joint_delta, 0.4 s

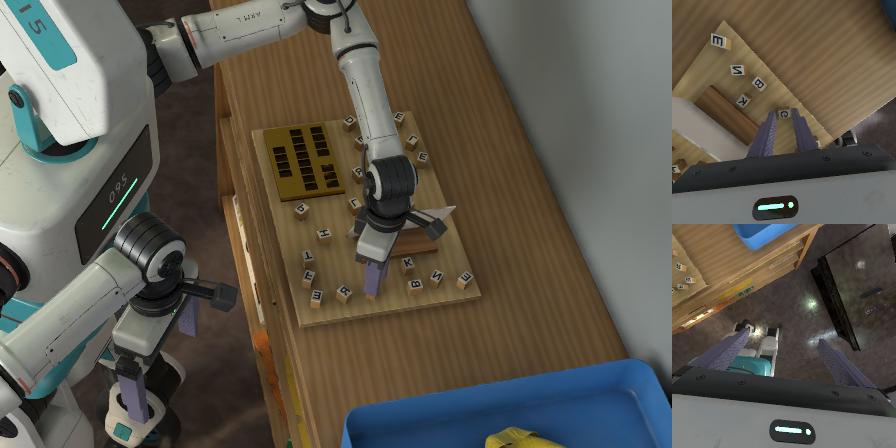R joints 137 50 -100 119 -51 98 -111, 316 -197 310, 0 0 -100, 0 -100 0, 128. L joints 110 40 -125 98 -77 66 51, 477 225 58, 0 0 -100, 0 -100 0, 29. Torso joints 394. Base. Camera 706 -800 1507, -18 60 -78, 93 37 7

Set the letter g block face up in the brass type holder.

L486498495501488486506500 B500500500
